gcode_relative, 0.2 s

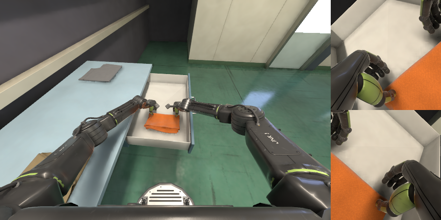R 636 -75 731, 1 9 -100, 100 10 1, 36, tips 15 21 124, 21 73 125, 4 72 125, -12 72 122, -27 74 110. L 652 90 730, -1 -8 -100, -95 31 -1, 36, tips 15 -21 124, 21 -73 125, 4 -72 125, -12 -71 121, -28 -74 109. Base. Head 0 49. Camera 103 0 1376, 66 0 -75, 0 -100 0

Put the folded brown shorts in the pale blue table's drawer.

T1 G91 G1 X8.3 Y-0.2 Z7.8 A-0.2 B-2.3 C0.0 S35.0
T1 M100 (index) -0.3 -0.9 0.1
T2 G91 G1 X8.2 Y-1.2 Z7.4 A-0.1 B-2.0 C0.0 S34.7
T2 M100 (thumb) 0.1 -1.0 -0.3
